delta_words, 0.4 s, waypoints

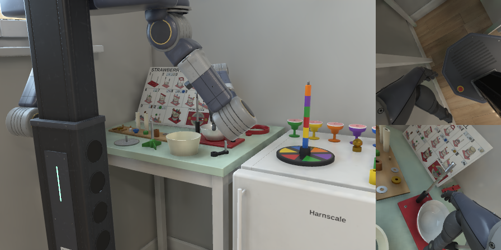R 91 303 1285, 1 100 0, 6 0 100, 96, tips 15 -25 116, 21 119 116, 4 119 118, -13 120 114, -28 116 93. L -412 640 1164, -23 74 -63, -26 -67 -70, 96, tips 15 12 123, 21 -106 124, 4 -106 125, -13 -107 122, -28 -104 102. Base. Camera 1218, -1 23 97, 100 3 0

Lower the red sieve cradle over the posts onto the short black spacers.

R right 18 up 43 away 14 cw 11t500500500i500500500m501501499r500500500l500500499 L right 0
